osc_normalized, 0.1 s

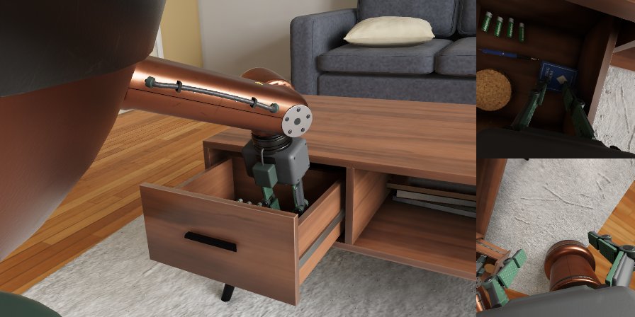R 509 7 659, 0 0 -100, 0 -100 0, 138. L 412 554 313, 19 19 -96, 69 -73 0, 36. Camera 177 -156 713, 19 92 -33, 97 -23 -6

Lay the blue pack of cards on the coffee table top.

[0.000, 0.000, 0.000, 0.000, 0.000, 0.000, -1.00, 0.006, 0.006, 0.004, 0.002, -0.003, -0.193, 0.48]
